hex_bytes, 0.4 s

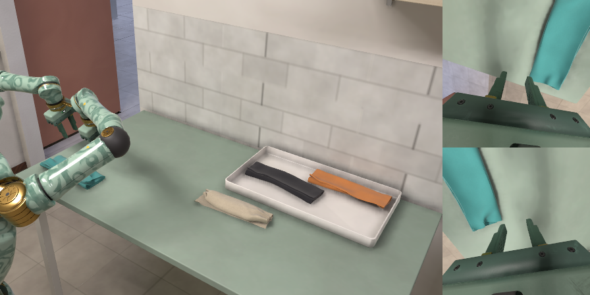R -416 847 1453, 15 96 21, 56 -26 79, 42. L -573 845 1564, 15 96 22, -56 27 -78, 40. Base. Camera 972, 1 50 87, 100 -2 0

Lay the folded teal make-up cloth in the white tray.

84B4D48358E78117ED9D881BB4482F7167F67EE94D800800800
